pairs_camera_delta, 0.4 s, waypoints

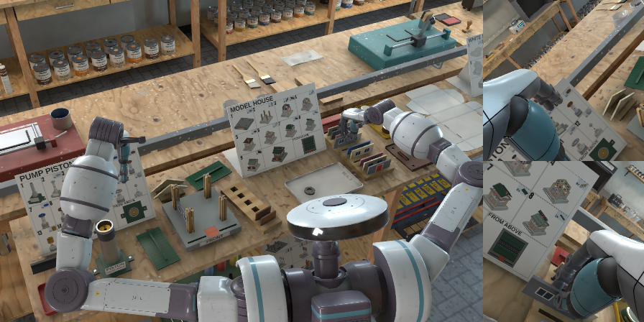R 446 -112 2177, -8 66 74, -46 -69 56, 1, tips 21 47 153, 34 68 155, 9 69 154. L -391 8 1712, -3 75 66, 16 65 -74, 119, tips 22 14 152, 30 -130 154, 6 -130 154. Camera 1449, 3 -75 -66

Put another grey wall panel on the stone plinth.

R: position x=-124 y=+11 z=-78 rotation rx=-0.6 ry=-0.1 rz=-0.2 grip=-1 thumb thumb_x=+1 thumb_y=+12 thumb_z=-4 index index_x=-1 index_y=-6 index_z=-2 middle middle_x=-1 middle_y=-5 middle_z=-2 | L: position x=+0 y=+1 z=+0
